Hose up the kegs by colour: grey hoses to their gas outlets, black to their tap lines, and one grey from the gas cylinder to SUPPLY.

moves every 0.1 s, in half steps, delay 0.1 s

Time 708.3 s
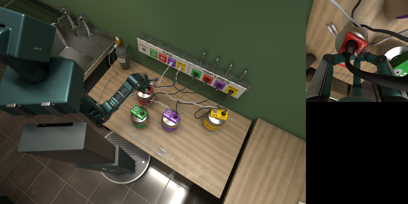C565 R475765396501600501457501410009t500485649i510506649m490506649e420733342

Rt500505503i501501503m499501503
Rt500504502i500500502m500500502
R497514496t500494502i503502502m497502502
R497500495t500492501
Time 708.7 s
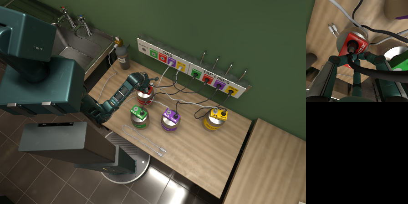C565 R476764397501600502457502410005t500491652i510506651m490506651e420733342

R497482496t500491501i505503502m495503502
R496462501t500494501
R493448506t500499500i501500500m499500500
R489440506t500502500
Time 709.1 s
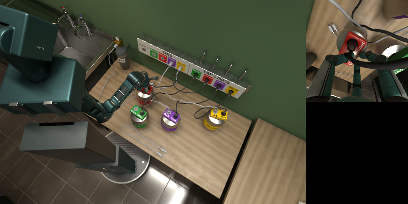C565 R475761397500600501457500410017t500482653i514508653m486508653e421733344

R487436509
R489440508
R493452506
R496474503
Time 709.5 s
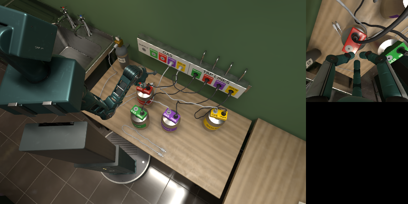C565 R473747398500600501457500410016t500484653i514508653m486508653e427731349

hold
hold
R479500508500486500500t500501500i498499500m502499500
R459500517500470500500t500505500i495497500m505497500
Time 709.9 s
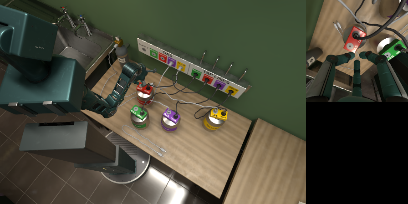C565 R472745398500600500457500410015t500484653i514508653m486508653e428731350

R438500525500456500500t500505500
R428502527500448502500t500505500i495497500m505497500
R431512520496444499500t500505500i495497500m505497500
R441526510491442496500t500505500i495497500m505497500
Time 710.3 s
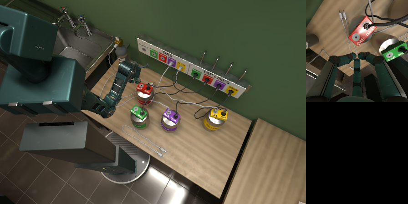C565 R461745403500600500483500401005t500490653i509505653m491505653e425732349

R447546501484438491500t500505497i493496496m507496496
R449562492479432486500t500511494i486492491m514492491
R451570488478428484500t500505497i493496496m507496496
R452572485479426486500t500505498
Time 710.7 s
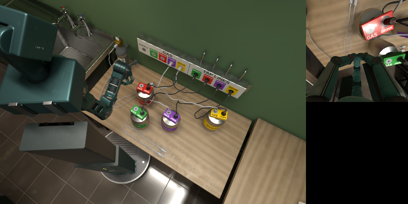C565 R450753403508599491527489404000t500493652i506504653m494504653e420732347

R452572485479426486500
R452572485479426486500t500505498
R454570485479424486500
R454570485479424488500
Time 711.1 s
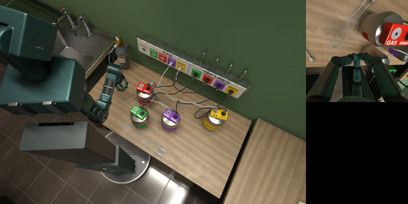C565 R439770399528595484572468439000t500492653i507504653m493504653e415733339

R454570485479424488500
R454570483480426490500
R454568483482426490500
R456570483482424490500i494497497m506497497
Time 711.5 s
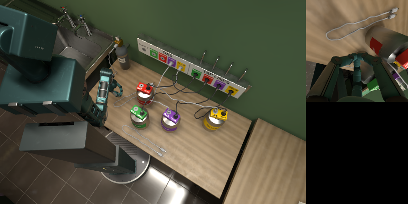C565 R430784396544589490589455490000t500492653i507504653m493504653e414733334

R458568482480426490500t500504498
R459564482480428492500
R462560483482432493500
R466554485484440493500
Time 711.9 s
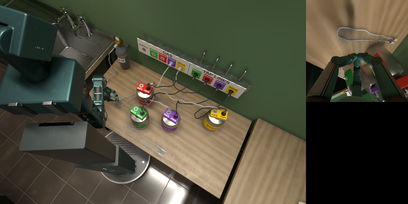C565 R423796393552585502579451536000t500492653i507504653m493504653e415733333

R473542487487452495500
R478530492491464498500
R487520495494478499500
R493510497496488499500
